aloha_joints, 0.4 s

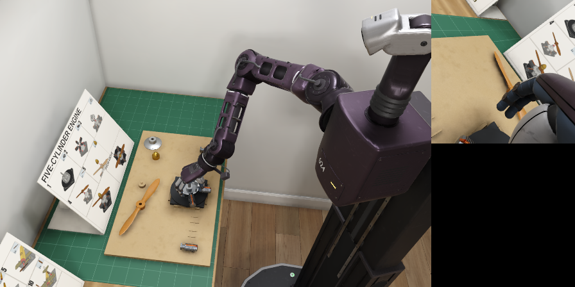R joints 44 68 -99 107 -4 -38 95, 386 -283 112, 1 1 -100, 100 2 1, 50, tips 12 8 105, 20 71 105, 5 71 105, -8 34 54, -18 32 48. Torso joints 870. Base. Camera 549 476 1179, -20 -65 -73, -97 24 5
[0.765, 1.187, -1.725, 1.870, -0.061, -0.667, 1.666, 0.62, 0.012, 0.008, 0.105, 0.020, 0.071, 0.105, 0.005, 0.071, 0.105, -0.008, 0.034, 0.054, -0.018, 0.032, 0.048, 0.870, 0.000, 0.000, 0.000]

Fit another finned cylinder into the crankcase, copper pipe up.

[0.969, 1.087, -1.926, 1.797, 0.022, -0.402, 1.352, 0.63, 0.012, 0.008, 0.105, 0.020, 0.071, 0.105, 0.005, 0.071, 0.106, -0.008, 0.034, 0.055, -0.018, 0.032, 0.049, 0.870, 0.000, 0.000, 0.000]
